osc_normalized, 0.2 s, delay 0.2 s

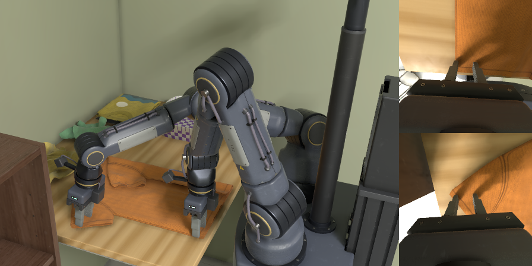R 567 210 16, 18 0 -98, 0 -100 0, 34. L 265 128 14, 0 0 -100, 0 -100 0, 34. Base. Camera -86 1117 866, 30 -83 -48, -93 -36 3

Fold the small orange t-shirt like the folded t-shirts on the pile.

[0.000, -0.010, 0.000, 0.000, 0.000, 0.000, 0.47, -0.001, -0.014, 0.000, 0.001, 0.001, 0.001, 0.47, 0.000, 0.000, 0.000]
